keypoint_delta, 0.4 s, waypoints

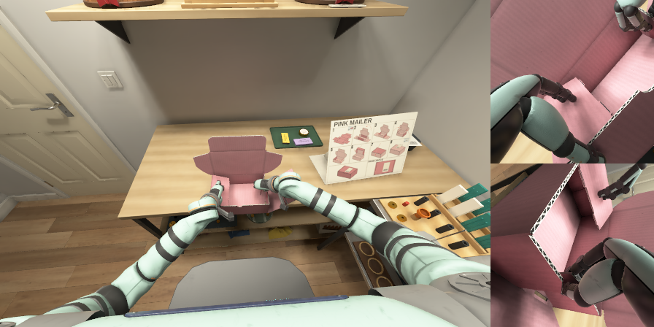R 73 630 391, 11 89 45, -97 -1 24, 0, tips 11 34 103, 17 43 105, 4 43 103. L -102 602 324, 0 98 20, -6 20 -98, 79, tips 13 8 103, 18 -77 107, 3 -91 104. Base. Head -4 49. Camera 677, 0 76 64, 100 0 0

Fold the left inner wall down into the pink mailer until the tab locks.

R501507502500502497500502497t506529484i499479488m500492496 L495507497481490465527517470t501497500i499490499m500503501 B500500500 E501500
